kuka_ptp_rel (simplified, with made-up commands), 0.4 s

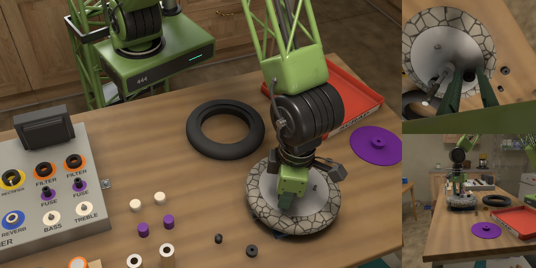R joints 7 35 105 0 41 129, 817 -88 67, 0 0 -100, 70 -72 0, 30. Torso joints 567. Base. Camera 1106 -507 769, -55 40 -73, 58 81 0

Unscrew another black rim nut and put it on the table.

PTP_REL {A1 0.05, A2 -0.01, A3 0.01, A4 0.21, A5 -0.04, A6 32.82}
GRIP(0.4)
